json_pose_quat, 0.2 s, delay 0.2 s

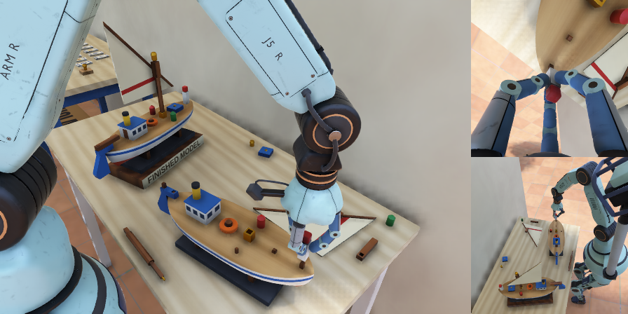R 344 -232 162, 1 1 -100, 97 23 1, 12, tips 0 -9 147, 14 8 147, -13 9 147. Base. Camera 7 -449 614, 53 63 -57, 76 -65 -1
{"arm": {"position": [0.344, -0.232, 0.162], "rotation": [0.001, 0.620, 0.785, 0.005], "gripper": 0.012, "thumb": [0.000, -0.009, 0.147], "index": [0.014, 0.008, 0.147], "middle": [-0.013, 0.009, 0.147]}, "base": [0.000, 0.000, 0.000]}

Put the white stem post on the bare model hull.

{"arm": {"position": [0.343, -0.233, 0.151], "rotation": [0.008, 0.626, 0.780, 0.008], "gripper": 0.000, "thumb": [0.000, -0.005, 0.145], "index": [0.007, 0.006, 0.144], "middle": [-0.005, 0.005, 0.143]}}
